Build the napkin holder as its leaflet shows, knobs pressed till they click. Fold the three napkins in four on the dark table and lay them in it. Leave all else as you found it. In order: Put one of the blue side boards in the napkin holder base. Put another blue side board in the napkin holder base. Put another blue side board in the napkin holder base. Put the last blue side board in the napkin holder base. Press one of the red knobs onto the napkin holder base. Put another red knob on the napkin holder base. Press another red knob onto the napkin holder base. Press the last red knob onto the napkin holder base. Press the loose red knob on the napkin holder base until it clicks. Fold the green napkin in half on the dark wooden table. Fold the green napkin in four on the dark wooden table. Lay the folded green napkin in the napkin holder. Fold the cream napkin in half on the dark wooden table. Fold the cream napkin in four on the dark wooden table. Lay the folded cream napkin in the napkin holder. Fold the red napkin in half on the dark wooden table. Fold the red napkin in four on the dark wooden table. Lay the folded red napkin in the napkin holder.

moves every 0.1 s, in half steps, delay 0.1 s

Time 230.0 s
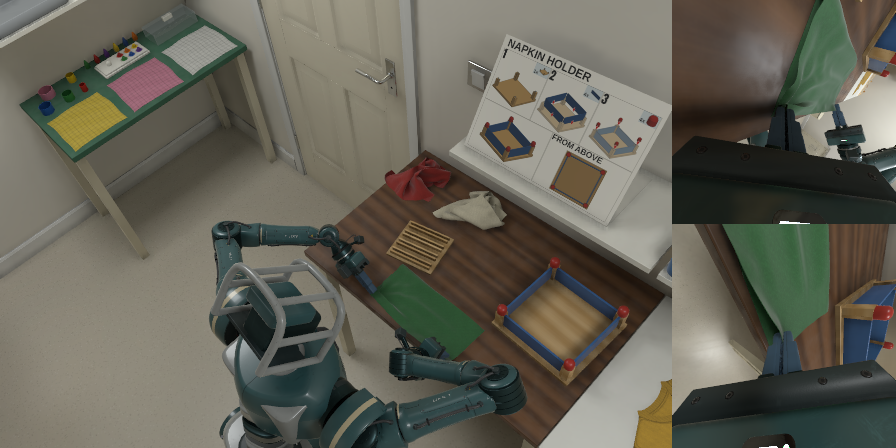C552 R515897438553574541558433546002e540817379 L469897495553564445553424462002e366850521

hold
R500496500500500500505 L500498500502500500505
hold
R500498500 L500496500
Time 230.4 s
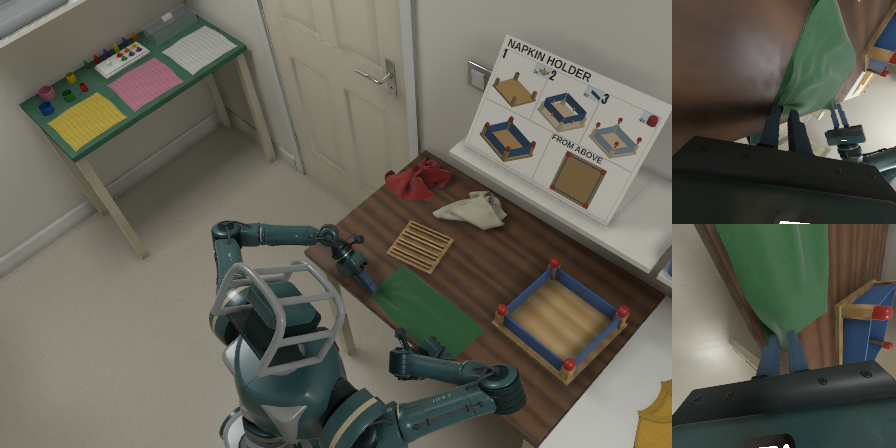C552 R515896438553574541558433546015e540817379 L470896495554565446553424462015e366850521

R500498500
hold
hold
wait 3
R498500498500500502500 L498500502
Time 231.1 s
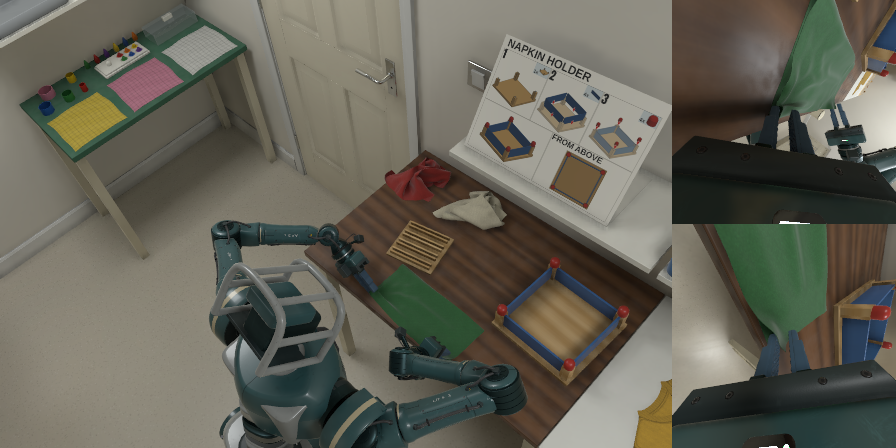C552 R515896438553574541558433546015e540817379 L469896495554565446553424462015e366849521

R496500496498500504500 L496500504
R491498493495500509500 L491498509
R489496491491500511500 L487496513
R485494489489500513500 L484494518
